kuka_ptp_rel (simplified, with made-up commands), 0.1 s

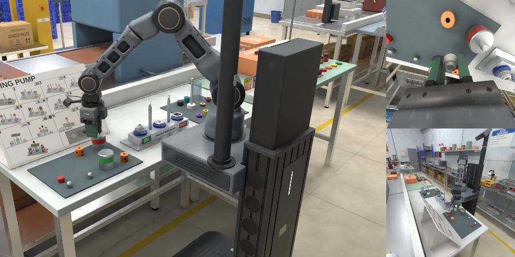R joints -44 33 104 0 43 11, 391 319 105, 0 1 -100, 54 -84 0, 29. Torso joints 510. Base. Camera -704 1057 730, 59 -69 -43, -75 -66 4

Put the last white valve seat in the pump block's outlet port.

PTP_REL {A1 1.99, A2 -4.42, A3 2.79, A4 -0.40, A5 1.80, A6 -3.68}
GRIP(23.7)
